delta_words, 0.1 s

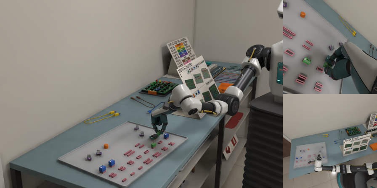R 81 659 1444, 0 100 0, -82 0 58, 2, tips 15 34 124, 16 58 125, 6 44 70, -10 41 61, -21 40 56. Base. Camera 722, 0 31 95, 100 0 0

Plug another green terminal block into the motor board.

R left 27 up 39 away 29 ccw 2 tipright 1 close 2t501513496i502487496m500500497r500500498l500500498 B500500500
